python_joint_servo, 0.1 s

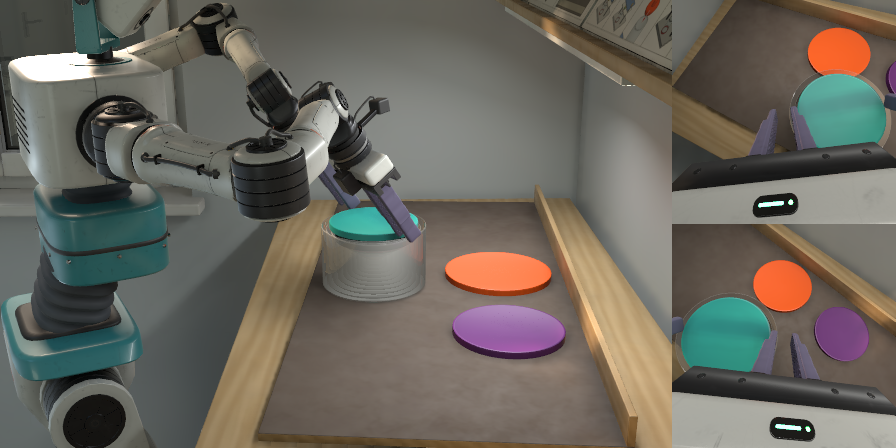R joints 91 74 -85 131 -114 76 -122, 477 -292 142, 56 1 -83, 3 -100 1, 26. L joints 111 -5 -103 97 -104 81 -74, 471 -89 142, 56 2 -83, 4 -100 0, 26. Torso joints 384. Base. Camera -201 -1452 603, 41 86 -32, 90 -44 -2
right.servo_j([1.583, 1.300, -1.475, 2.289, -1.996, 1.318, -2.135])
right.gripper.move(0.026)
left.servo_j([1.934, -0.085, -1.798, 1.687, -1.823, 1.418, -1.290])
left.gripper.move(0.026)
torso.move(0.384)
base.move(0.000, 0.000, 0.000)

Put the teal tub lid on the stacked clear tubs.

right.servo_j([1.579, 1.321, -1.472, 2.286, -1.986, 1.301, -2.159])
right.gripper.move(0.027)
left.servo_j([1.936, -0.062, -1.800, 1.715, -1.830, 1.409, -1.283])
left.gripper.move(0.027)
